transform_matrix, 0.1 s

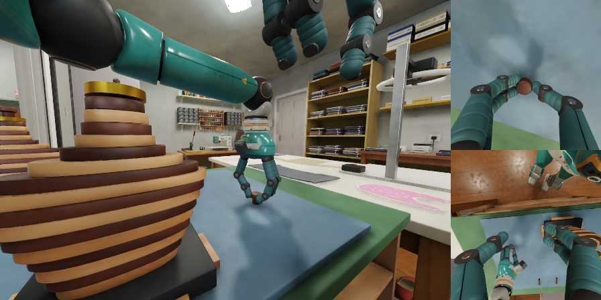R 332 -90 1106, 0 1 -100, -45 89 1, 58, tips 0 -38 145, 12 37 146, -12 37 147. L 546 -72 896, 0 0 -100, 61 79 -1, 17, tips 0 17 145, 12 -17 146, -12 -18 146. Base. Head 0 5. Camera 195 0 1033, 100 0 -9, 0 -100 0
right matrix: -0.895 -0.446 0.003 0.332 -0.446 0.895 0.008 -0.090 -0.006 0.006 -1.000 1.106; gripper: 0.058; thumb: 0.000 -0.038 0.145; index: 0.012 0.037 0.146; middle: -0.012 0.037 0.147
left matrix: -0.791 0.612 -0.004 0.546 0.612 0.791 -0.004 -0.072 0.001 -0.006 -1.000 0.896; gripper: 0.017; thumb: 0.000 0.017 0.145; index: 0.012 -0.017 0.146; middle: -0.012 -0.018 0.146
base: 0.000 0.000 0.000
head: 0.000 0.087

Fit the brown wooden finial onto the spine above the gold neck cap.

right thumb: 0.000 -0.037 0.145; index: 0.012 0.036 0.147
left gripper: 0.003; thumb: 0.000 0.004 0.140; index: 0.012 -0.006 0.142; middle: -0.012 -0.007 0.143
head: 0.000 0.090
